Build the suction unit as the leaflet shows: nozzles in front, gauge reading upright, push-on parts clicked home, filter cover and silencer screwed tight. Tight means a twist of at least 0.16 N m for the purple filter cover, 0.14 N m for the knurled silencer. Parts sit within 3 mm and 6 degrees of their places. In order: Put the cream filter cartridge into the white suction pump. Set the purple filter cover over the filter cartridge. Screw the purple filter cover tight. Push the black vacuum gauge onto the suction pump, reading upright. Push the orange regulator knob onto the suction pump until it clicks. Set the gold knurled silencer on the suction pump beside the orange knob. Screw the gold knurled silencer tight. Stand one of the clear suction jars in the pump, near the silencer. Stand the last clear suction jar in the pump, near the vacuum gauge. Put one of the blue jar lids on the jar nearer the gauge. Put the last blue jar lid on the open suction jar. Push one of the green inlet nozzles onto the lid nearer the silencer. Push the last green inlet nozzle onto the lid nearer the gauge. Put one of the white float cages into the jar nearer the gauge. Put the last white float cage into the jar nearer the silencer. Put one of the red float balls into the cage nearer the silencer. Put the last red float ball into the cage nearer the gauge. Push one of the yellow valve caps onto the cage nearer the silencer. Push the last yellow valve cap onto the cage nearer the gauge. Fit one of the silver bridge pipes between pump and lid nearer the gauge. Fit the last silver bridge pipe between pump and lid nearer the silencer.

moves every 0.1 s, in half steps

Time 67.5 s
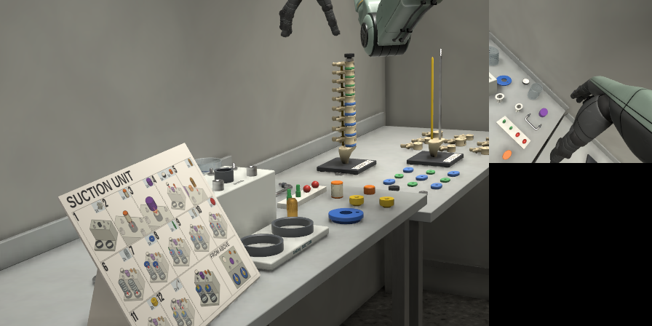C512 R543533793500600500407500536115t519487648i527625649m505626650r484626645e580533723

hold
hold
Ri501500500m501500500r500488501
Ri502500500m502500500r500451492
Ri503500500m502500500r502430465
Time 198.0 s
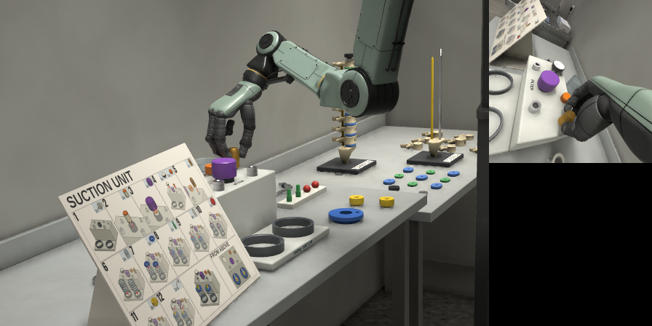C512 R490596716498600499406498466021t519536649i531575650m508575650r487548579e562557663

R502500499498584501500t504532488i498487495m499485493r500500497
R500500500500580500500t506539483i498483493m499481491r500500496
R498498501500574500500t505533486i498486494m499483492
R498498501500568500500t504531488i498486495m500483493r500500497
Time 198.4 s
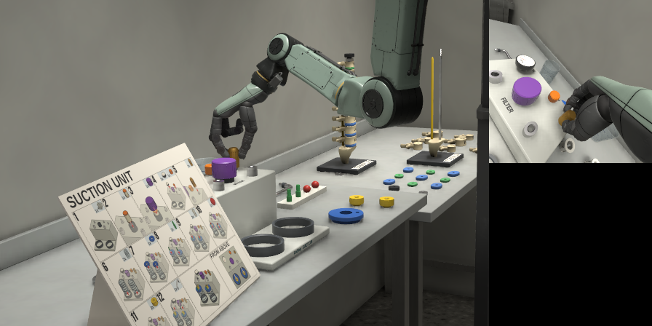C512 R491597716498600498403498524015t519539648i531574649m507573649r487548575e570560648

R498498501500566500500t503527490i497487496m500486494r500500497
R497498503500562500500t503525491i498488496m500487495r500500497
R497498503500560500500t502521493i498491497m500489496r500501497
R497498503500558500500t502517495i498493498m500491497r500501497
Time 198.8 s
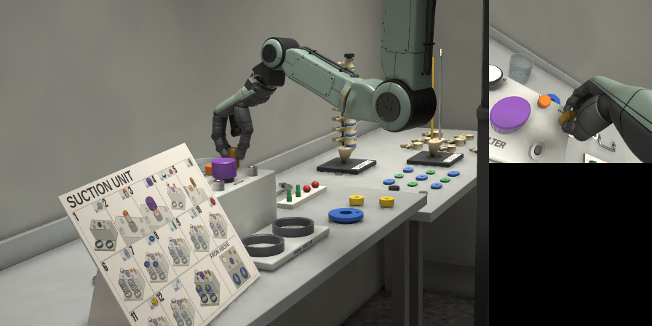C512 R491597716498600499425499566016t519538648i531574649m508573650r487549571e575561641

R497498503500558500500t501514496i498495499m500493498r500501497
R500500503500558500500t501512497i499496499m500494498r500501497
R500500503499558498500t501512497i499497499m500496498
R500500503499558498500t501510497r500502499
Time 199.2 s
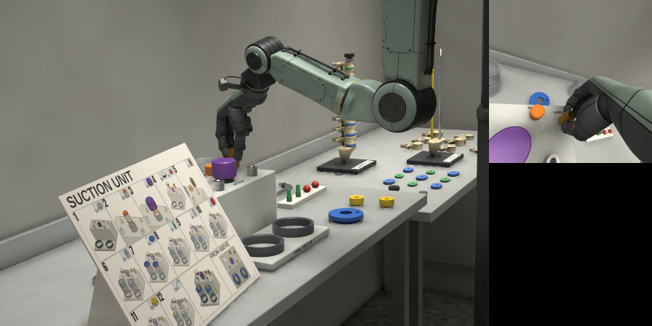C512 R491596716497600499460500592018t519537649i530574649m508573650r487550568e575561640

R500500503499562498500t500509497i499498499m500497498
R500500503499566498500t500510497
R500500503497570497500t501515496i500496499m500495498
R501500504497576497500t502522493i499493498m499492497
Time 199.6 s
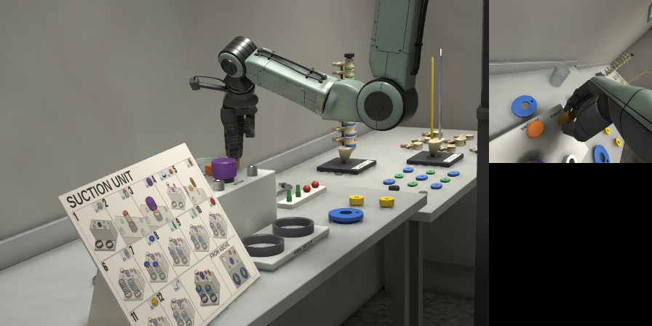C512 R491597716497600499511501599018t519536648i530574649m508572649r487552568e568560644

R503500503497582497500t503526491i499491497m499490496
R503500503497580497500
R503498503497554497500t503525492
Rt503524493i499493498m500492497
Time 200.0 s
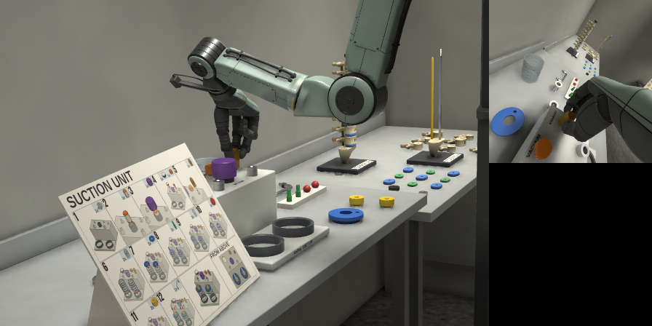C512 R490597716497600500555502584016t518537648i530573649m508571649r487552568e555558650

Rt503523493
Rt503522493i499494498m500493497
R501500502500500500500t503519495i499495499m499494498
hold
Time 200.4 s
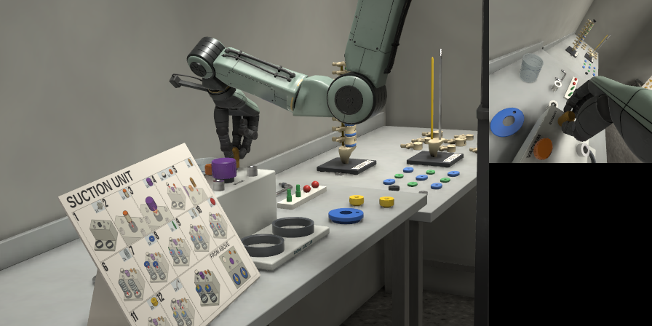C512 R490596716497600500555502583017t518537649i531573649m508572649r487552568e554558651

Rt503519494
hold
Rt503517495m500494498
R503500503499498498500t501508498i500498499m500497499
R504500505499494498500t500499500i500501500m500501500
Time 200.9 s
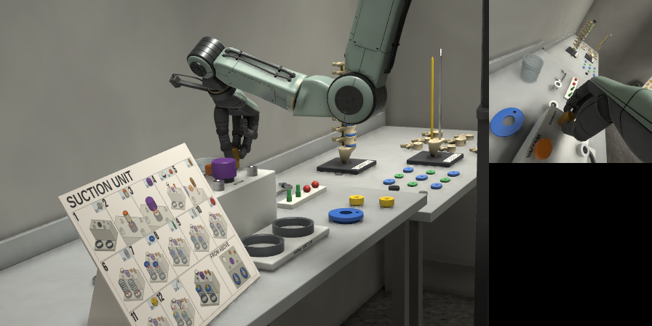C512 R491596716497600500554502584018t519536649i531574649m508572650r487552568e554558651

R502500506499484498500
R503500503500472500500
R501502502500452500500t500501500i500502500m500502500
R502502499500432500500t500500499i500503500m500503500
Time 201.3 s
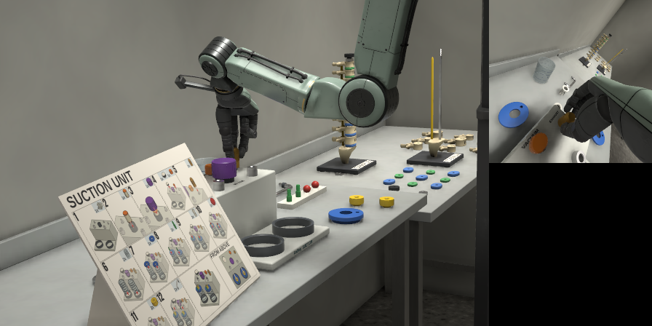C512 R490596717498600499529501596023t519533649i531575649m508574650r487552568e559559648

R503500500500422500500t500498499i500504500m500504500
R503500500501424502500i500502500
R502500499501430502500
R500502497501432502500m500502500r500499502
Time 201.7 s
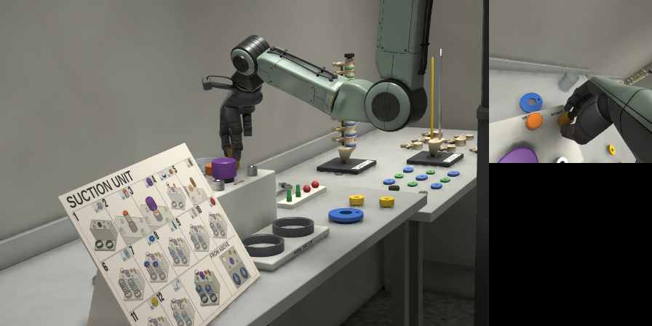C512 R491596717498600498480501598027t519531648i531578649m508577650r487552568e571561643

R500502500501436502500t500501500i500501500m500502500r500498506
R500500500503440503500r500497508
R502500499503440503500t501501500r500498508
R500500500501440502500
